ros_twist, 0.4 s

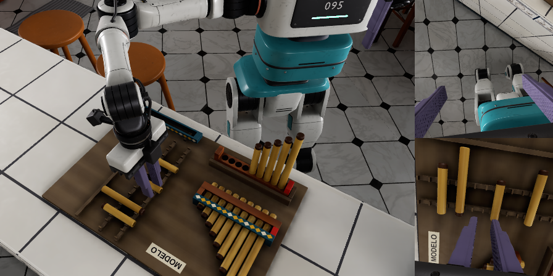R 468 -498 981, 7 10 -99, -76 65 1, 23. L 289 97 1200, 0 0 -100, 0 -100 0, 128. Base. Camera 894 -470 1668, -62 14 -77, 17 98 4

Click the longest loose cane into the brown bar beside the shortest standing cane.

right_twist: {linear: {x: 0.028, y: -0.117, z: -0.014}, angular: {x: -0.72, y: 0.63, z: 0.00}}
right_gripper: {position: 0.023}
left_twist: {linear: {x: 0.000, y: 0.000, z: 0.000}, angular: {x: 0.00, y: 0.00, z: 0.00}}
left_gripper: {position: 0.128}
cmd_vel: {linear: {x: 0.000, y: 0.000}, angular: {z: 0.000}}
